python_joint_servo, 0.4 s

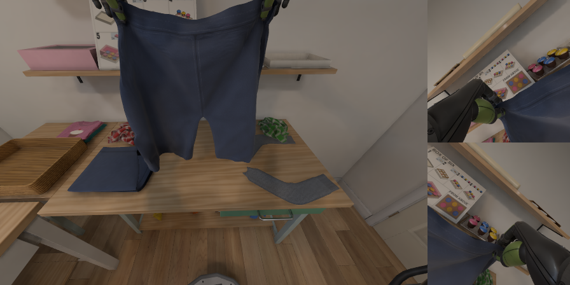R joints -23 146 67 90 87 -71 60, 517 -171 1427, 51 -4 -86, 86 -8 51, 0, tips 15 40 125, 22 51 126, 5 51 126, -12 47 122, -28 49 109. L joints 130 33 -77 85 71 -82 48, 542 135 1425, 50 -4 -86, -86 8 -50, 0, tips 15 -39 125, 21 -53 126, 4 -50 125, -13 -47 122, -27 -49 109. Torso joints 429. Base. Head -7 40. Camera 107 -10 1407, 76 -9 -65, -12 -99 0
right.servo_j([-0.398, 2.547, 1.165, 1.578, 1.514, -1.231, 1.044])
right.gripper.move(0.000)
right.move_thumb(0.015, 0.040, 0.125)
right.move_index(0.022, 0.051, 0.126)
right.move_middle(0.005, 0.051, 0.126)
right.move_ring(-0.012, 0.047, 0.122)
right.move_little(-0.028, 0.049, 0.109)
left.servo_j([2.272, 0.584, -1.344, 1.490, 1.237, -1.436, 0.835])
left.gripper.move(0.000)
left.move_thumb(0.015, -0.039, 0.125)
left.move_index(0.021, -0.053, 0.126)
left.move_middle(0.004, -0.050, 0.125)
left.move_ring(-0.013, -0.047, 0.122)
left.move_little(-0.027, -0.049, 0.109)
torso.move(0.429)
base.move(0.000, 0.000, 0.000)
head.move(-0.122, 0.700)

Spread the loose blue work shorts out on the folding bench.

right.move_thumb(0.019, 0.075, 0.107)
right.move_index(0.018, 0.030, 0.116)
right.move_middle(0.005, 0.040, 0.121)
left.move_thumb(0.020, -0.076, 0.106)
left.move_index(0.019, -0.030, 0.116)
left.move_middle(0.005, -0.041, 0.120)
left.move_little(-0.028, -0.050, 0.109)
head.move(-0.119, 0.700)
